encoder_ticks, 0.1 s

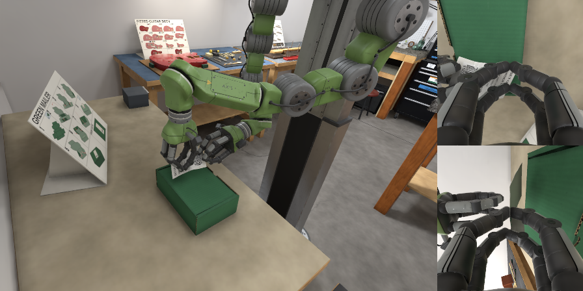R joints -53 -23 5 108 92 64 62, 458 -17 153, 96 0 -27, -27 0 -96, 0, tips 19 -4 145, 18 5 145, -18 -1 143, -18 -8 148. L joints -25 14 48 42 47 -130 -108, 544 -17 158, 0 0 -100, 100 0 0, 0, tips 19 6 146, 18 -7 146, -18 -7 146, -18 6 146. Torso joints 800. Base. Camera 839 470 611, -56 -62 -56, -78 62 9
1446,1789,2104,3272,3095,2772,2748,0,19,-4,145,18,5,145,-18,-1,143,-18,-8,148,1760,2206,2590,2526,2582,567,821,0,19,6,146,18,-7,146,-18,-7,146,-18,6,146,800,0,0,2048

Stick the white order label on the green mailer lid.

1447,1786,2104,3275,3096,2770,2750,0,19,24,126,17,-35,112,-18,-36,113,-18,38,110,1758,2206,2591,2526,2581,567,824,0,19,3,144,18,-3,144,-18,-2,144,-18,4,145,800,2,5,2049
